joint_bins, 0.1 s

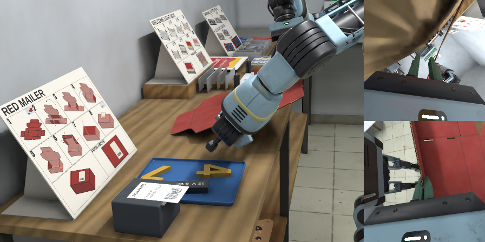R joints 63 31 -51 122 89 -94 -18, 316 -49 225, -25 47 -84, 97 18 -19, 3. L joints 84 50 -120 79 10 53 -18, 440 197 69, 4 -96 -28, 47 -23 85, 23. Torso joints 495. Base. Camera 165 1534 541, 31 -90 -31, -95 -31 -6

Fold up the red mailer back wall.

128 128 128 128 128 128 129 0 126 127 131 126 130 132 126 130 128 128 128 128
